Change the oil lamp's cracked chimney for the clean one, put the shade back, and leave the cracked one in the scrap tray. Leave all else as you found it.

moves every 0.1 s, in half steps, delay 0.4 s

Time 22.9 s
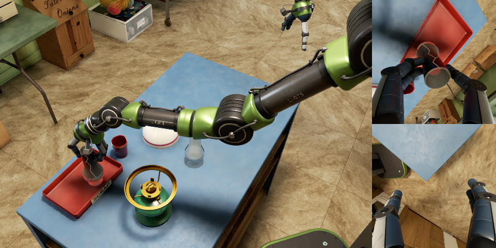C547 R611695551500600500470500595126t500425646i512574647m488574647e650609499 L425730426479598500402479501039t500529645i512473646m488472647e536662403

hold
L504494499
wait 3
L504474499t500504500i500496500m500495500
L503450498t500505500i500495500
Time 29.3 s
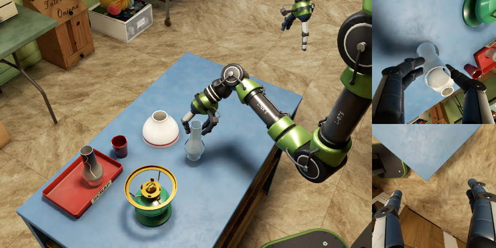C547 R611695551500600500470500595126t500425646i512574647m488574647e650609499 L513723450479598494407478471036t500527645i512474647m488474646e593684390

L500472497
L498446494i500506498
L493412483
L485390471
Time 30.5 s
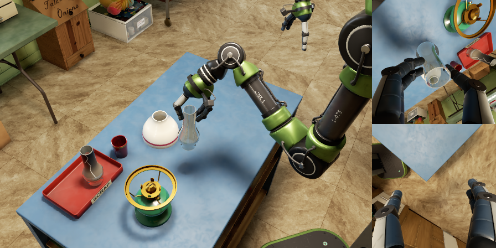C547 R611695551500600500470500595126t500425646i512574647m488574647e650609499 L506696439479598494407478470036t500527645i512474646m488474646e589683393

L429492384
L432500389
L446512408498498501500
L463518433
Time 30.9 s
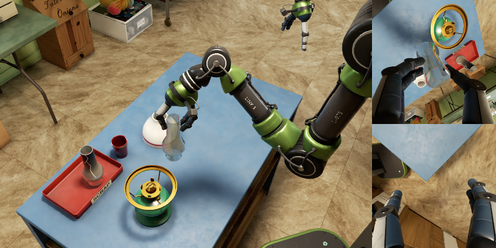C547 R611695551500600500470500595126t500425646i512574647m488574647e650609499 L494688420480598494407479469035t500527645i512474646m488475646e585683393

L482514464
L494506485
hold
hold
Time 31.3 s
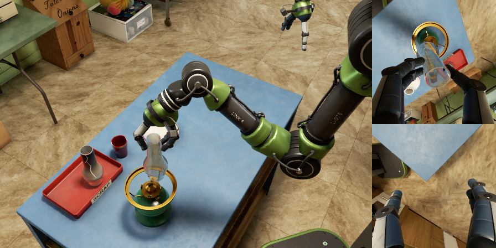C547 R611695551500600500470500595126t500425646i512574647m488574647e650609499 L481688401480598493408479468035t500527645i512474646m488475646e580682392

hold
L502506499
L501514502
L501522502
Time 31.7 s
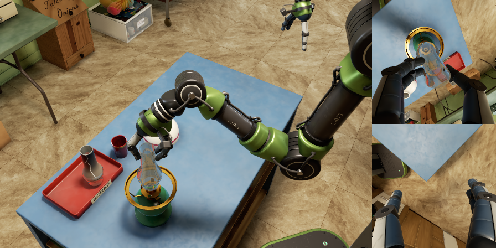C547 R611695551500600500470500595126t500425646i512574647m488574647e650609499 L479690397480598492408478468035t500527645i512474646m488475646e580682391

L503524500
L504524499
L503522498
L503520498
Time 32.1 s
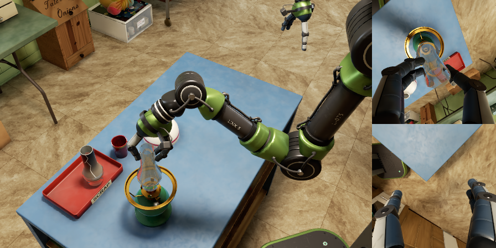C547 R611695551500600500470500595126t500425646i512574647m488574647e650609499 L478691397479598492408478468035t500527645i512474646m488475646e580682391

L503516498
L503510498
hold
hold
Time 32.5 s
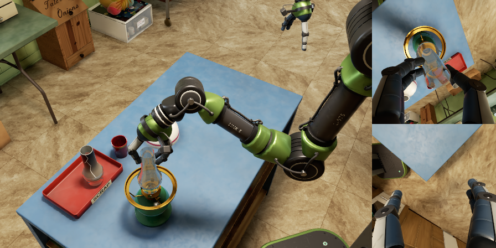C547 R611695551500600500470500595126t500425646i512574647m488574647e650609499 L478696397480598492408478468035t500527645i512474646m488475646e582683391

L502498499t500494499i500507499m500504500
Lt500498500i500502500m500501500
L502496499t500501500i500499500m500499500
Lt500502500i500498500m500498500
Lt500503500i500497500m500497500
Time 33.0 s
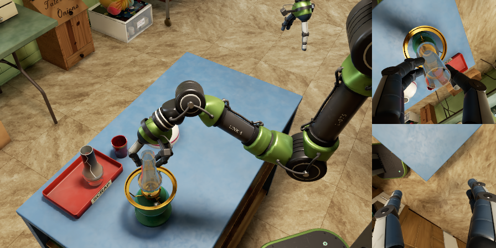C547 R611695551500600500470500595126t500425646i512574647m488574647e650609499 L478698397479598492408478468035t500527645i512474646m488475646e583683390

Lt500503500i500497500m500497500
hold
L503494498t500503500i500496500m500496500
L503476498t500511500i500489500m500488500
L503454498t500512500i500489500m500488500
L502434499i500491500
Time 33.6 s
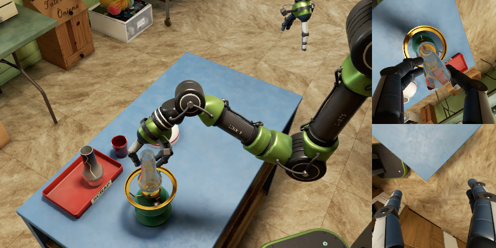C547 R611695551500600500470500595126t500425646i512574647m488574647e650609499 L478698397479598492408478468042t500530645i512470647m488471647e583683390

L504428502
L503448515502500499500
L502478535502502496500
L502514562502504496500
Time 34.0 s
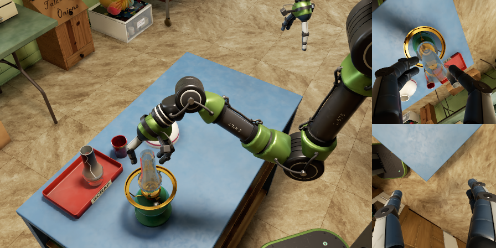C547 R611695551500600500470500595126t500425646i512574647m488574647e650609499 L478693397479598492408478468062t500540645i512461647m488461647e582683391

L502536584503506493500
L504552600503506493500
L504558607504506492500
L503562610504506492500
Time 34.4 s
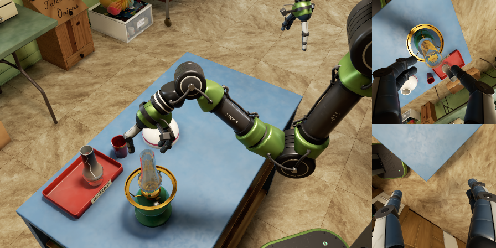C547 R611695550500600500470500595126t500425646i512574647m488574647e650609499 L478686401480598493408479468067t500543645i512459647m488459646e577682392

L503562610503508491500
L502562608503508491500
L502562608503508491500
L502562608504506492500
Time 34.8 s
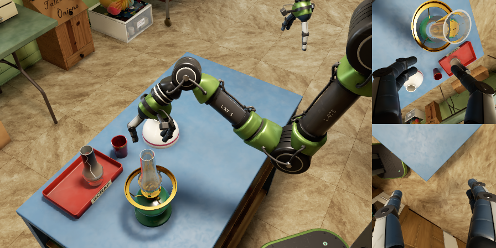C547 R611695551500600500470500595126t500425646i512574647m488574647e650609499 L479695418484599495406484471067t500543645i512459647m488459646e576681395

L503562610503506493500
L505562609503506493500
L504564607504508492500
L504564607504508492500
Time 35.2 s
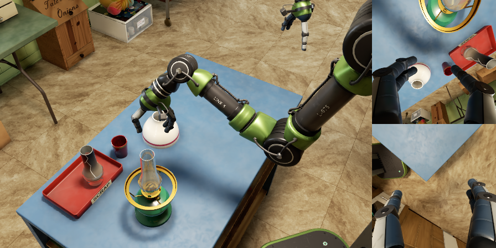C547 R611695551500600500470500595126t500425646i512574647m488574647e650609499 L479706438490599497404490475067t500543645i512459647m488459646e572680401

L503564605504508492500
L503560605503506493500
L503558598503506493500
L504546583503506493500
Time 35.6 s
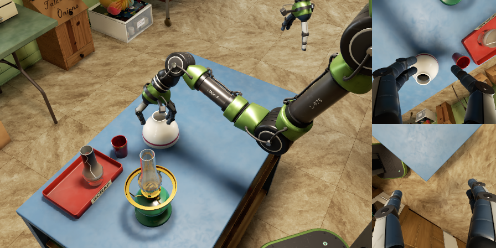C547 R611695551500600500470500595126t500425646i512574647m488574647e650609499 L479718457495600498402495479067t500543645i512459647m488459646e568678408

L504534561
L502518535
hold
hold
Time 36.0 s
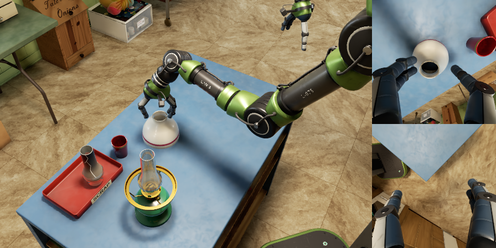C547 R611695551500600500470500595126t500425646i512574647m488574647e650609499 L479729475500600499402500483067t500543645i512459647m488459646e561672418

hold
L503498498
hold
L504506499
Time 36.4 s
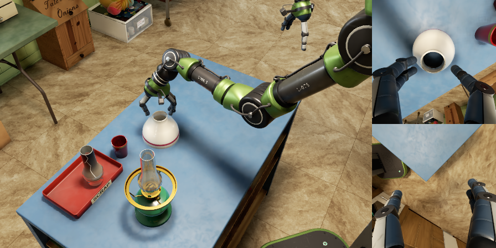C547 R611695551500600500470500595126t500425646i512574647m488574647e650609499 L479733482501600500401501484067t500543645i512459647m488459646e558669424

L504520499
L504532499502500499500t500491500i500508500m500508500
L504536499t500498500i500502500m500502500
L503528498t500491499i500507499m500507499
Lt500495500i500505500m500505500
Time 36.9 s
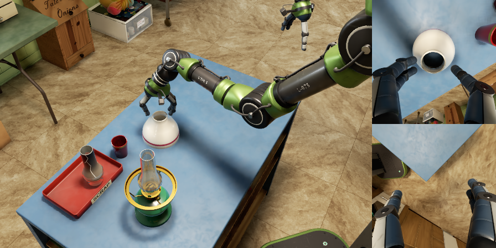C547 R611695551500600500470500595126t500425646i512574647m488574647e650609499 L479733482501600500401501484067t500543645i512459647m488459646e558669424

hold
Lt500501500i500505500m500504500
Lt500496500i500503500
Lt500488498i500509499m500508499
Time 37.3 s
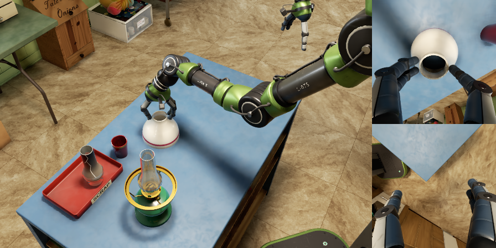C547 R611695551500600500470500595126t500425646i512574647m488574647e650609499 L480739482502600500401502484059t500538645i512463647m488463646e557668424

Lt500480495i500513497m500513497
Lt500479495i500515497m500514497
Lt500479495i500516497m500516497
Lt500480495i500516496
hold
L504496499
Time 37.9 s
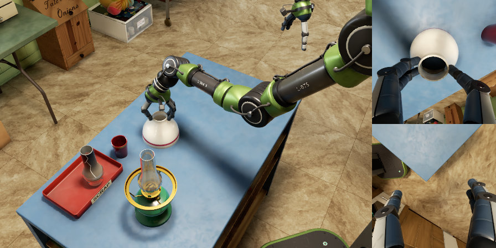C547 R611695551500600500470500595126t500425646i512574647m488574647e650609499 L480740482502600501401502484050t500533645i512467647m488467646e557668424

L504484499
L502470499
L502452499
L502444499
L503454498
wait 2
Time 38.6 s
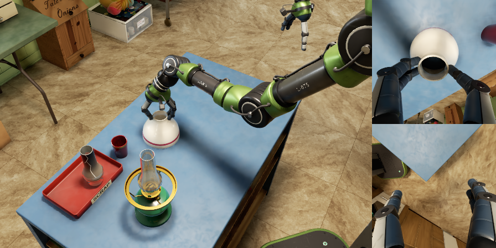C547 R611695551500600500470500595126t500425646i512574647m488574647e650609499 L480738482502600501401502484049t500533645i512467647m488467646e558669424

hold
hold
L502472499
L503444498
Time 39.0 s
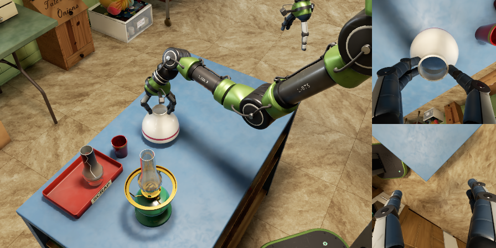C547 R611695551500600500470500595126t500425646i512574647m488574647e650609499 L480731482502600501401502484049t500533645i512467647m488467646e558669423

L502408496
L503386491
L502370486
L502366479
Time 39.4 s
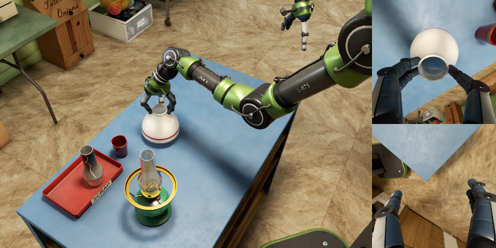C547 R611695551500600500470501595126t500425646i512574647m488574647e650609499 L480731482502600501401502484049t500533645i512467647m488467646e558669423

L501364473497498500500
L502366464
L501370453499496498500
L502378440
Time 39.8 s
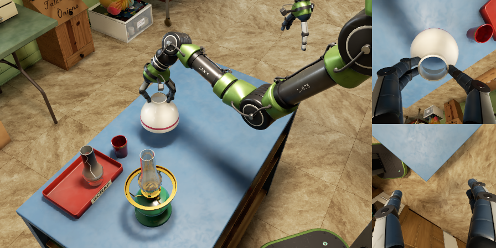C547 R611695551500600500470500595126t500425646i512574647m488574647e650609499 L480713481502600501401502484049t500533645i512467647m488467646e558669423

L502388423500496500500
L501400407500494500500
L500416392497492500500
L501428382499492498500
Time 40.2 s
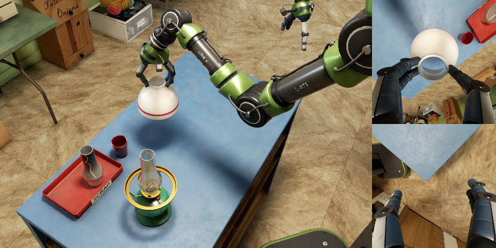C547 R611695551500600500470501595126t500425646i512574647m488574647e650609499 L480691475502600500401502483049t500533645i512467647m488467646e555668424

L502436377499492498500
L501442372499492498500
L500446371497492500500
L500452371497492500500
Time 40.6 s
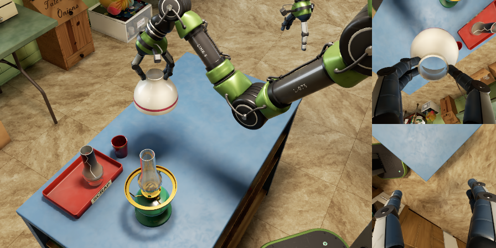C547 R611695551500600500470501595126t500425646i512574647m488574647e650609499 L479673461501600501402501480049t500533645i512467647m488467646e552667420

L501458368500492500500
L501466368500492500500
L501484365500492500500
L501504368497492500500
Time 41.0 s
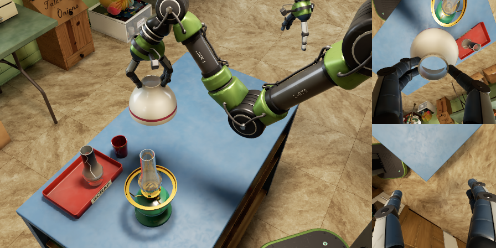C547 R611695551500600500470500595126t500425646i512574647m488574647e650609499 L479663439502600501403502475049t500533645i512467647m488467646e548668413

L502536384497494500500
L502566406498494501500
L503594437
L502606464
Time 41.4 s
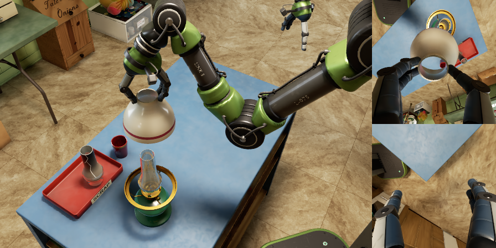C547 R611695551500600500470500595126t500425646i512574647m488574647e650609499 L478657417502600501404502471049t500533645i512467647m488467646e545668404

L504596485
L504576495500500500500
L503544498
hold
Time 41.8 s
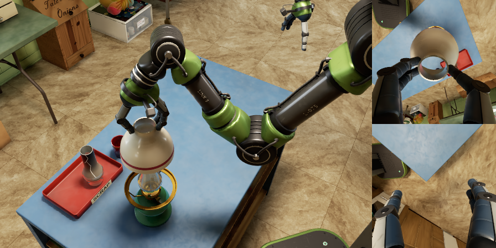C547 R611695550500600500470500595126t500425646i512574647m488574647e650609499 L478667399502600501406502467049t500533645i512467647m488467646e552674395

hold
hold
hold
hold
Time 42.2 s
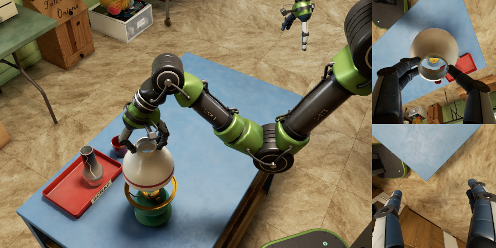C547 R611695551500600500470500595126t500425646i512574647m488574647e650609499 L478682398502600500406502467049t500533645i512467647m488467646e562678393

L504508499
L504520499
L504540499
L503552498
L503566498
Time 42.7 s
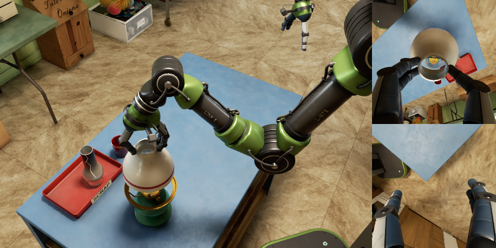C547 R611695551500600500470500595126t500425646i512574647m488574647e650609499 L478683397502600500406502467049t500533645i512467647m488467646e562678393

L503570498
L504566499
L503554498
L503540498
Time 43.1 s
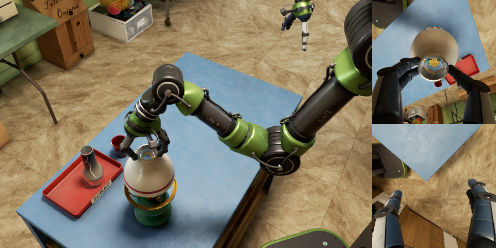C547 R611695551500600500470500595126t500425646i512574647m488574647e650609499 L478691397502600500406502467049t500533645i512467647m488467646e566679392

L502528499
L502514499
hold
hold
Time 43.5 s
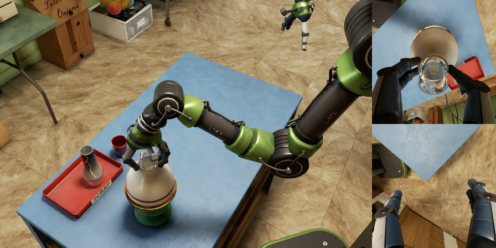C547 R611695551500600500470500595126t500425646i512574647m488574647e650609499 L478702397502600500406502467049t500533645i512467647m488467646e571681391

Lt500485497i500512498m500512498
Lt500495499i500504499m500504499
Lt500501500i500499500m500499500
Lt500502500i500498500m500498500
Lt500503500i500497500m500497500
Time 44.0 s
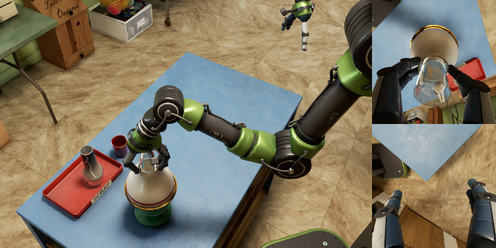C547 R611695551500600500470500595126t500425646i512574647m488574647e650609499 L478705397502600501406502467051t500534645i512466647m488466646e573681391

Lt500503500i500496500m500496500
Lt500503500
L504494499t500504500i500496500m500496500
L504474499t500512500i500489500m500489500
L504446499t500519500i500482500m500481500
L502412499t500518501i500483500m500482500
L503388498
L513382498t500505500
L529390497
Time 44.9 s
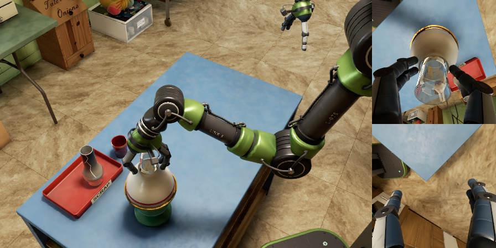C547 R611695551500600500470500595126t500425646i512574647m488574647e650609499 L478704398502600500406502467064t500541645i512459647m488460647e573681391

L561412494i500499500
L595434490
L620458490
L626474488
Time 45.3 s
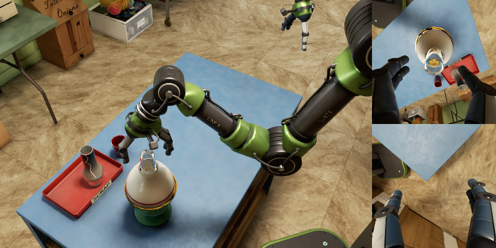C547 R611695551500600500470500595126t500425646i512574647m488574647e650609499 L478687397501600500406501467099t500558646i512443647m488442647e565679392

L608486491
L585492492
L548498496
L523500498
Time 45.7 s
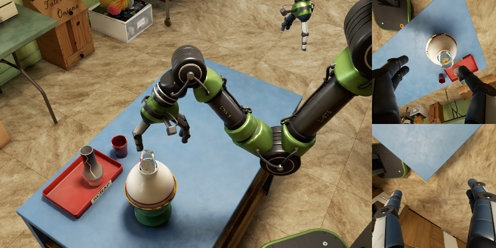C547 R611695551500600500470500595126t500425646i512574647m488574647e650609499 L491674396501600500406501467100t500559645i512442647m488442647e568680392

L506500498
hold
hold
hold
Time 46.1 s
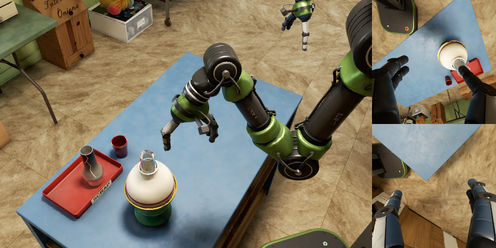C547 R611695550500600500470500595126t500425646i512574647m488574647e650609499 L507672395501600500406501467100t500559645i512442647m488442647e578682391

hold
hold
hold
hold
hold
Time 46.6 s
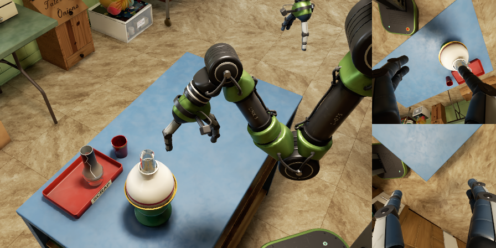C547 R611695551500600500470500595126t500425646i512574647m488574647e650609499 L508673395502600500406502467100t500559645i512442647m488442647e578682391

hold
hold
hold
hold
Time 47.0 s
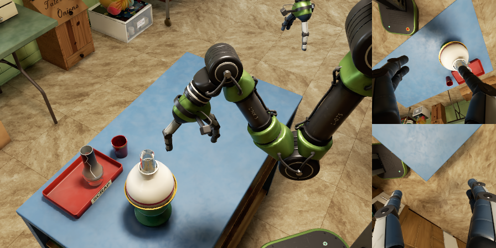C547 R611695551500600500470500595126t500425646i512574647m488574647e650609499 L508673395502600500406502467100t500559645i512442647m488442647e578682391

hold
hold
hold
hold
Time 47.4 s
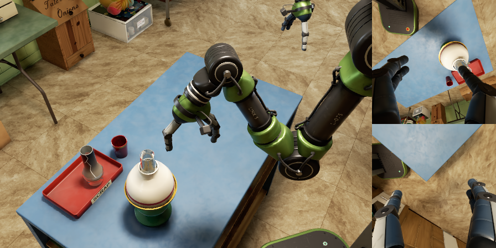C547 R611695551500600500470500595126t500425646i512574647m488574647e650609499 L508673395502600500406502467100t500559645i512442647m488442647e578682391

done
